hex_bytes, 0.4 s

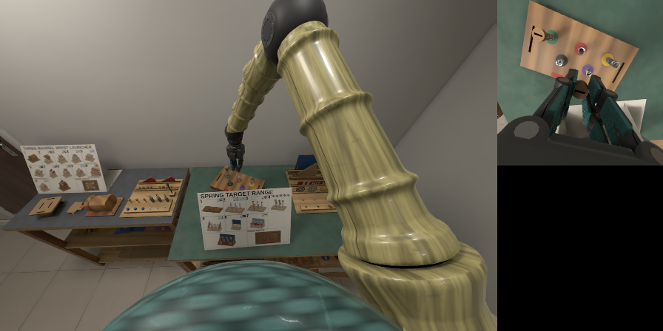R -64 658 642, 1 100 0, 95 -1 -31, 19. Base. Camera 1665, 0 71 70, 100 0 0

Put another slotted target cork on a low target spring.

7EB5ACB518007F98D5FFF800800800
